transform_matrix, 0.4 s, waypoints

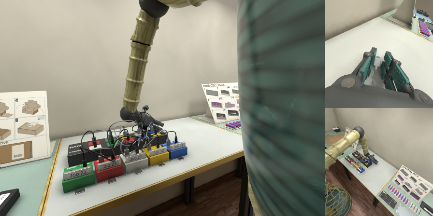R 748 -463 811, -4 -87 -50, -100 4 0, 23. Base. Camera 153 178 1096, 65 -74 -20, -75 -66 -2
matrix: -0.023 -0.999 -0.036 0.748 -0.498 0.042 -0.866 -0.463 0.867 -0.002 -0.498 0.811; gripper: 0.023
base: 0.000 0.000 0.000

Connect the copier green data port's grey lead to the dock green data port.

gripper: 0.000
